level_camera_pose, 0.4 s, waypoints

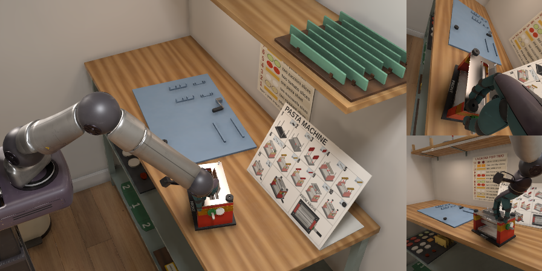R -22 1157 1028, 0 100 0, 12 0 99, 32, tips 15 22 125, 23 71 125, 6 68 124, -10 41 66, -22 39 59. Base. Camera 1290, -1 65 76, 100 1 0
R495789507500600500512500599032t500500500i500500500m500500500r500500500l500500500 B500500500

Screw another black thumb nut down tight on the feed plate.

R495789508500600501515499599014t500513500i500489500m501502501
